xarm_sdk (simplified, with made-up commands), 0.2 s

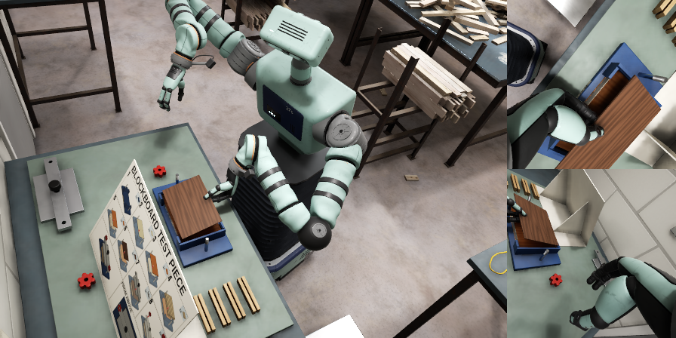R 421 -199 1052, 0 0 -100, 97 26 0, 46, tips 12 10 104, 18 68 105, 4 68 105. L 490 77 918, 93 -26 -26, 23 -16 96, 0, tips 13 -34 104, 17 -44 105, 4 -43 105. Base. Camera 945 599 1830, -52 -43 -74, -74 66 14
right.set_servo_cartesian([420.6, -198.9, 1051.9, -179.9, -0.3, 104.9])
right.set_gripper_position(485)
right.move_thumb(12.5, 9.8, 104.3)
right.move_index(17.6, 68.3, 105.0)
right.move_middle(3.8, 68.5, 105.2)
left.set_servo_cartesian([490.5, 76.7, 917.8, 105.3, -5.1, 73.3])
left.set_gripper_position(0)
left.move_thumb(13.1, -33.8, 104.1)
left.move_index(17.4, -44.2, 105.1)
left.move_middle(3.6, -43.4, 105.2)
base.move(0.0, 0.0, 0.0)

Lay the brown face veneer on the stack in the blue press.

right.set_servo_cartesian([420.6, -198.7, 1052.0, -179.9, -0.3, 104.9])
right.set_gripper_position(487)
right.move_thumb(12.3, 9.6, 104.3)
right.move_index(17.6, 68.5, 105.0)
right.move_middle(3.8, 68.3, 105.1)
left.set_servo_cartesian([491.7, 76.4, 904.6, 106.5, -5.1, 73.2])
left.set_gripper_position(4)
left.move_thumb(13.1, -35.3, 103.6)
left.move_index(17.4, -43.7, 104.6)
left.move_middle(3.6, -43.4, 104.7)
base.move(-0.1, 0.0, 0.0)
